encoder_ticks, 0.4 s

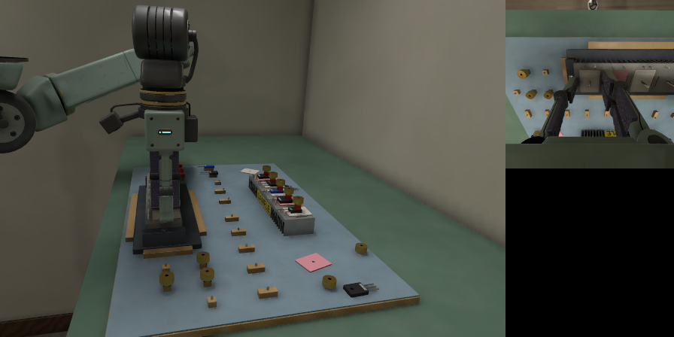R joints -10 108 73 126 65 92 83, 420 -302 72, 0 0 -100, 37 93 0, 42. Torso joints 569. Base. Camera 214 -783 292, 58 76 -29, 80 -60 5
1930,3278,2881,3482,2792,3098,2993,42,569,0,0,2048

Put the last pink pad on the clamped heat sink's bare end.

1930,3284,2870,3475,2781,3106,2995,39,569,0,0,2048
